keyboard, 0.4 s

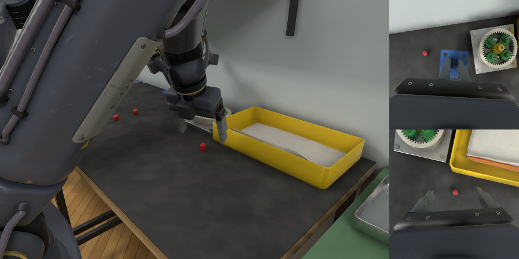R 15 274 594, 19 93 32, 86 0 -51, 98. L -63 243 866, 37 91 19, 47 -1 -88, 16. Base. Camera 1144, 0 41 91, 100 1 0

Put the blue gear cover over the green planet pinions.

L> d45 r8 s37 q6 x16
